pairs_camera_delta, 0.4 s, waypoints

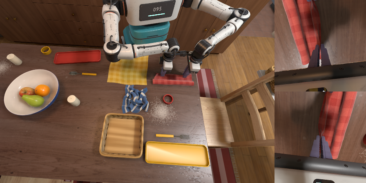R 175 -122 880, -1 43 90, -6 90 -43, 6. L 329 -113 879, -2 43 90, 6 -90 43, 6. Base. Camera 754, 2 -43 -90

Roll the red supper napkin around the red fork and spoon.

R: position x=-1 y=+5 z=-1 grip=-5 | L: position x=+0 y=+5 z=-1 rotation rx=+0.1 ry=+0.0 rz=+0.0 grip=-5
